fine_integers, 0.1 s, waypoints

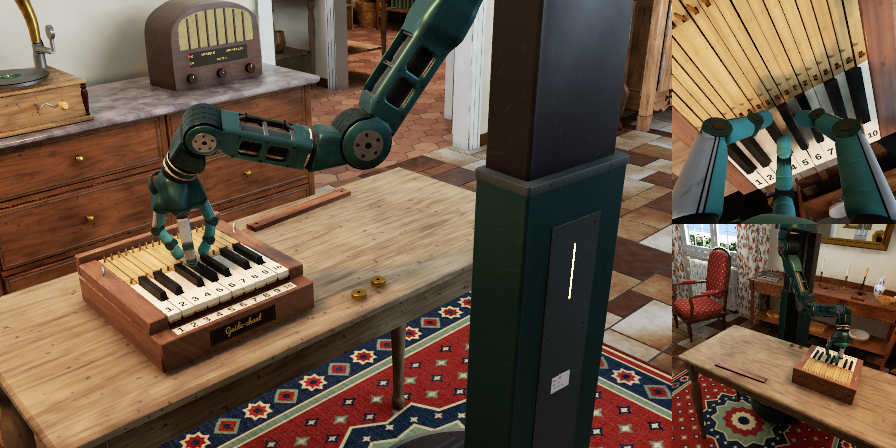R 285 452 117, 1 -9 -100, -79 -62 4, 30, tips 0 -24 152, 20 12 153, -19 11 152. Base. Camera -841 900 680, 76 -51 -40, -57 -82 -3
28459,45210,11739,27600,-13372,774,3007,0,-2401,15236,2036,1175,15277,-1948,1125,15220,0,0,0

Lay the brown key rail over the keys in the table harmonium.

28455,45211,12643,27591,-13373,768,3102,0,-2391,15225,2017,1180,15281,-1998,1107,15232,-1,0,1
